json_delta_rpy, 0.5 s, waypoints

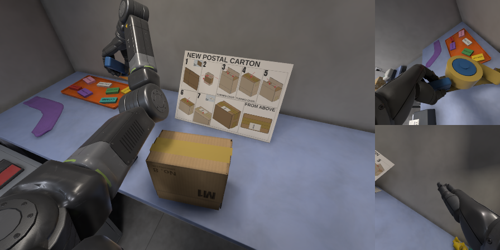R 559 -296 1115, 55 14 -82, 79 21 57, 28, tips 55 104 75, 27 143 97, 4 151 105, -18 145 98, -41 125 83. L 486 641 1042, -1 0 -100, 40 -92 0, 13, tips 23 -34 124, 20 -65 127, 5 -59 126, -12 -51 120, -28 -57 109. Base. Head 35 40. Camera 97 54 1358, 59 43 -68, 57 -82 -4

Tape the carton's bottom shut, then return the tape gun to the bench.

{"right": {"position": {"x": -2.0, "y": -5.0, "z": -0.5}, "rotation": {"roll": 0.3, "pitch": -0.1, "yaw": 0.0}, "index": {"index_x": 0.0, "index_y": 0.3, "index_z": -0.2}, "middle": {"middle_x": 0.0, "middle_y": 3.2, "middle_z": -4.6}, "ring": {"ring_x": 0.2, "ring_y": -0.3, "ring_z": 0.3}, "little": {"little_x": 0.0, "little_y": 0.5, "little_z": -1.0}}, "left": {"position": {"x": -1.7, "y": -4.2, "z": 5.3}, "rotation": {"roll": 0.7, "pitch": -0.5, "yaw": 0.0}, "grip": 0.00, "thumb": {"thumb_x": -7.0, "thumb_y": -29.0, "thumb_z": -14.0}, "index": {"index_x": -0.3, "index_y": 21.5, "index_z": -8.6}, "middle": {"middle_x": 0.3, "middle_y": 7.2, "middle_z": -3.8}, "ring": {"ring_x": 0.0, "ring_y": 0.7, "ring_z": 0.0}, "little": {"little_x": 0.3, "little_y": 0.0, "little_z": 0.0}}, "base": {"forward": 8.6, "left": 24.4, "turn_left": -2.7}, "head": {"pan": -0.1, "tilt": 0.0}}
